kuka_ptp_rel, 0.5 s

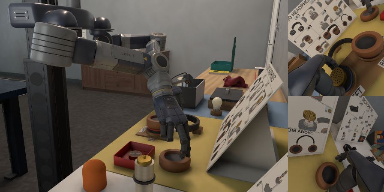R joints 64 93 -103 103 53 -84 105, 482 -378 63, 0 0 -100, 51 -86 0, 95, tips 15 -8 124, 24 102 126, 6 102 125, -10 40 66, -21 40 59. L joints 22 89 -103 106 50 -59 68, 449 -24 49, 0 -1 -100, -86 51 0, 60, tips 15 -9 125, 24 -84 126, 6 -84 126, -10 -40 66, -21 -39 60. Torso joints 482. Base. Camera 492 -1018 373, -15 96 -26, 99 16 1

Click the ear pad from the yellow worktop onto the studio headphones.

R: PTP_REL {A1 -0.15, A2 -0.24, A3 -0.27, A4 0.00, A5 -0.32, A6 0.03, A7 0.28}
R: GRIP(95.0)
L: PTP_REL {A1 -16.17, A2 -5.02, A3 4.88, A4 -8.40, A5 -0.97, A6 -34.54, A7 39.69}
L: GRIP(49.7)
L: SET_thumb({thumb_x 0.9, thumb_y -9.5, thumb_z -1.0})
L: SET_index({index_x -0.5, index_y 6.5, index_z -0.5})
L: SET_middle({middle_x 0.0, middle_y 6.8, middle_z -1.1})
L: SET_ring({ring_x 0.0, ring_y 0.0, ring_z -1.1})
SET_torso({t1 2.4})
